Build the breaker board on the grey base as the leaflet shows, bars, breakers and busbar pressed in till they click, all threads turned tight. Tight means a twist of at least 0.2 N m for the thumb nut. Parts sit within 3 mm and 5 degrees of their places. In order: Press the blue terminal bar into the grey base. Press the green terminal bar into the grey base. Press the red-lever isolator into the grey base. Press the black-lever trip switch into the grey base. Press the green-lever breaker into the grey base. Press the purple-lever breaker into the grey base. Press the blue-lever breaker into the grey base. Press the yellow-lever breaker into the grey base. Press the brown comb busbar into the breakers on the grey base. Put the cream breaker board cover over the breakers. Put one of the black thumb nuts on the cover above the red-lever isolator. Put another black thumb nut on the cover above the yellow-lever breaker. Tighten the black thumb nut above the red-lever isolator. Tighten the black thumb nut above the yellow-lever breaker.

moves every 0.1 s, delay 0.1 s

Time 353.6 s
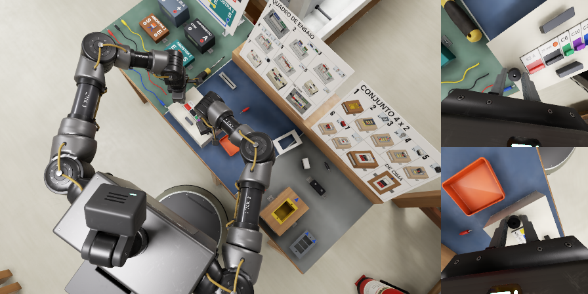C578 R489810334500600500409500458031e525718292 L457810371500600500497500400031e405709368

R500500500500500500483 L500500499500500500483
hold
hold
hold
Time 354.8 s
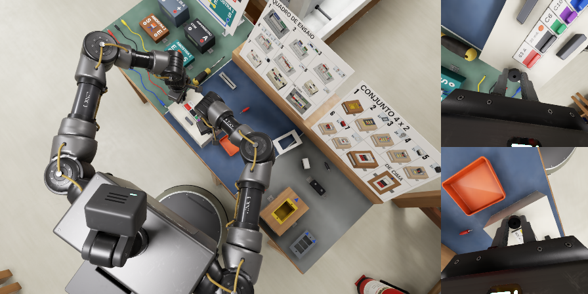C578 R489810334500600500409500458025e525718292 L457810371500600499454500411026e406707368

hold
hold
L500499500500515500500
L500499500500528500500
L500499500500534500500
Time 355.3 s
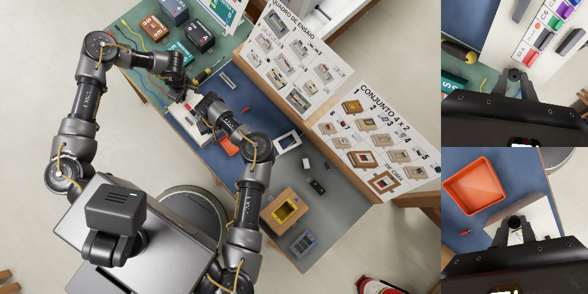C578 R489810334500600500409500458025e525718292 L457810371500600500439500421026e407706368

L500500500500529499500
L500500500500519500500
L500500499500509500500
hold
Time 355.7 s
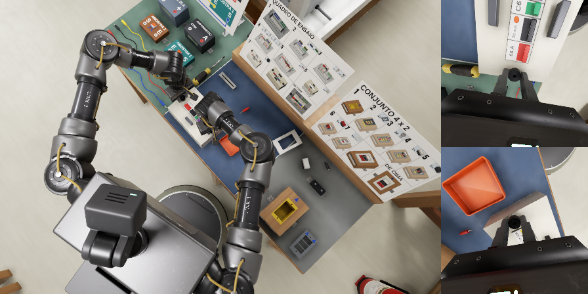C578 R489810334500600500409500458025e525718292 L457810371500600500420500440026e407704367

hold
R500500499500500500510 L500499499500501500510
R500500499500500500506 L500499499500500500506
hold
R500500500
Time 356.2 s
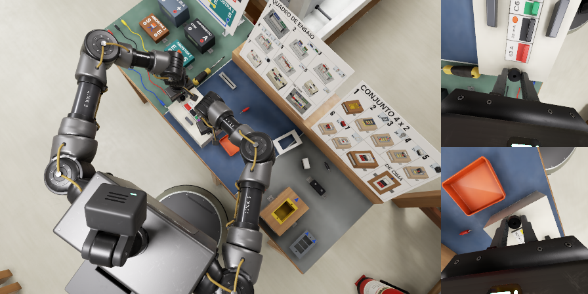C578 R489810334500600500409500458033e525718292 L457810371500600500420500440033e407704367

R500498500 L500498500
R501490500500499500500 L501488501500497498500
R504481499500497499504e505481501 L502477501499492495510
R513480494499490497500e508473501 L502475502498484490500
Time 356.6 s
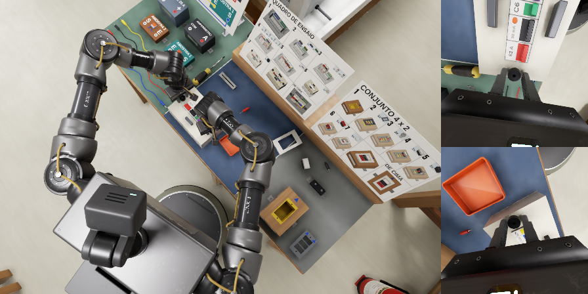C578 R489808334500600500410500457031e526715292 L457807371502600500421501438032e404702368

R523486489497482495509e508472501 L503480503497477486518
R533490486495475493500e509473499 L503485504497473484500
R539491485495471491505 L504485505497472483511
R542491484495469491500 L504485505497472483500
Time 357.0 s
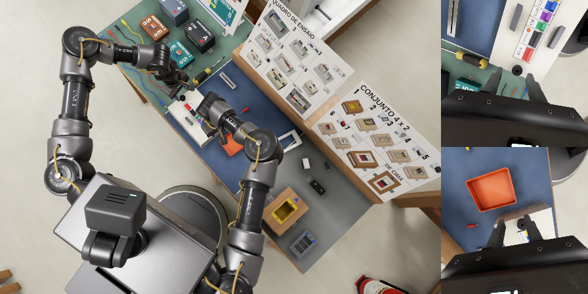C578 R499802330508600497424504435045e530704292 L458799372520598499445511417056e388702368

R542491483495469491505 L504484505497472482508e458505495
R541490483495469491500 L504484506497472483500
R541491483495469490505 L504484506496472483508
R540491484495469490500 L503484506496472483500
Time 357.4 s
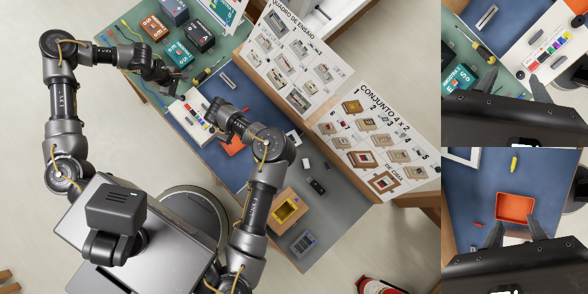C578 R513799324520598497454506411050e535698290 L460794374539592506479515403066e376704366

R540491486496470490505 L502484507497472483508
R540490486497469490500 L502484507497472483500
R541490486499469490505e519477488 L503483507497473483508
R541490486501469491500e529484483 L502484507497473483500
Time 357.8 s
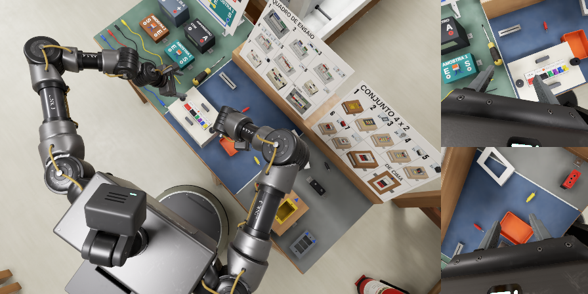C578 R529796318533594503496505400060e541691287 L461788377554582520520510403082e365708363

R540490486502469491505e538491478 L501486506498476485500
R539491487504469492500e548500471 L501492504499484490500
R539490488506469492505e553503464
R538491488507469492500e560510453
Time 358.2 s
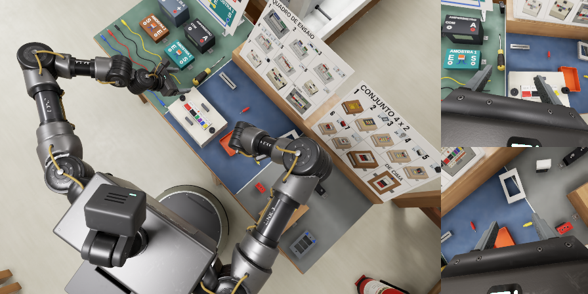C578 R546791312539589525544506410075e561687274 L461782380561571536552500415090e359711360

R537491488507469492505e565517440
R535491488507471493500
R533491489507472494505 L500499499
R531492489507473494500
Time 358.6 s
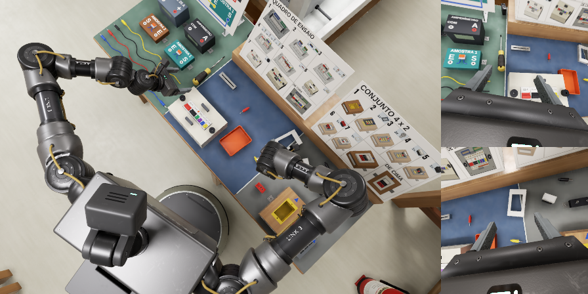C578 R561788308533582548576507436085e585693248 L461782380561571537552500414090e359711360

R530491489507474494500
R529491490507474494505
R529491489507472494500e521525410
R526492491507475494500e511522426
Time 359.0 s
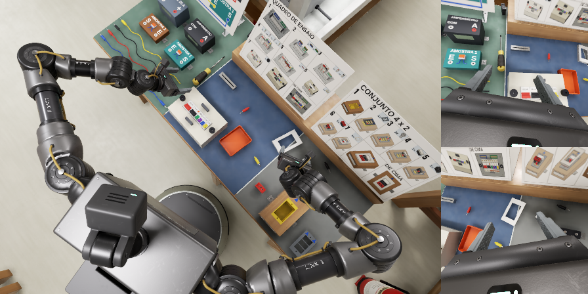C578 R571785304522576561593504462090e596699222 L461782380561571537552500414090e359711360

R516494494505485496500
hold
R499500502
hold
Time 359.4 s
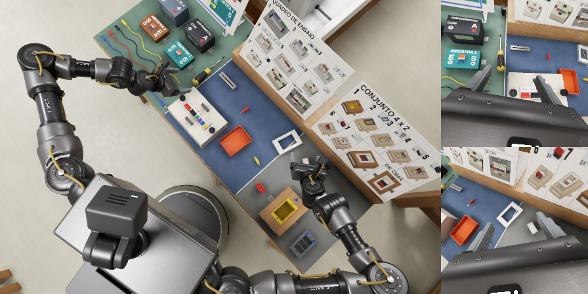C578 R578783301511571570599500484090e598704203 L462782379561571537552500414090e359711360

hold
hold
L501499498
R500500499
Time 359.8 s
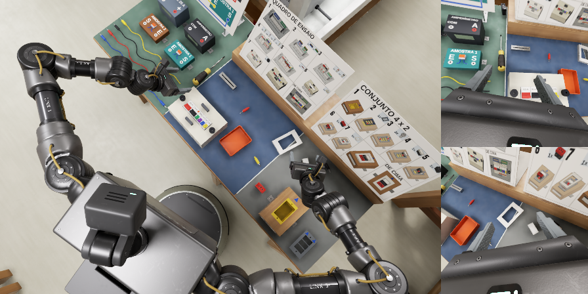C578 R578783301511571570599500484090e598704203 L461782380561571536552500414090e359711360

hold
L500501500
hold
R500500499
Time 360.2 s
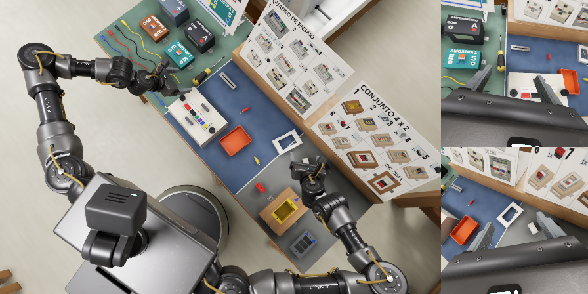C578 R578783301511571570599500484090e598704202 L461782380561571537552500414090e359711360

hold
hold
hold
hold
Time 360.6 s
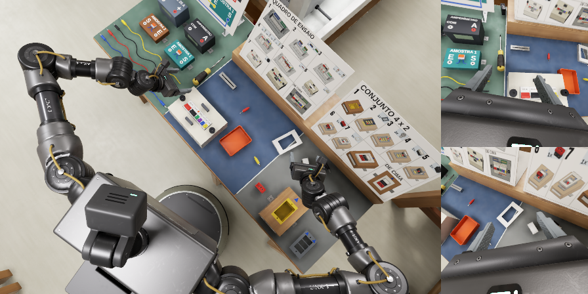C578 R578783301511571570599500484090e598704202 L462782379561571537552500414090e359711360

hold
hold
hold
hold
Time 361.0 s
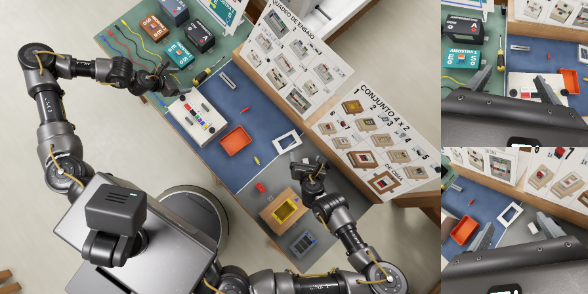C578 R578783301511571570599500484090e598704202 L462782379561571537552500414090e359711360

hold
hold
hold
hold
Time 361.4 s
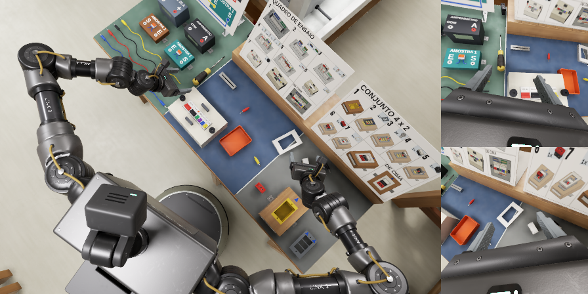C578 R578783301511571570599500484090e598704202 L461782379561571537552500414090e359711360

done
